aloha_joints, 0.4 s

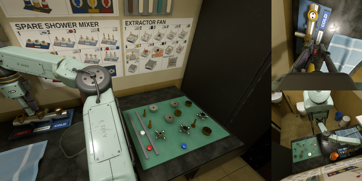R joints 2 113 -89 68 -68 100 -39, 716 339 127, -1 0 -100, -95 -30 2, 18. Torso joints 600. Base. Head -13 34. Camera 242 -21 488, 80 -19 -57, -23 -97 0
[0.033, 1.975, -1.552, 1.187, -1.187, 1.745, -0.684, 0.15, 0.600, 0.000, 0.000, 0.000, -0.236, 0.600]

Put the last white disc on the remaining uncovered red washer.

[-0.243, 1.914, -1.639, 0.814, -1.269, 1.758, -0.808, 0.12, 0.600, 0.000, 0.000, 0.000, -0.233, 0.600]
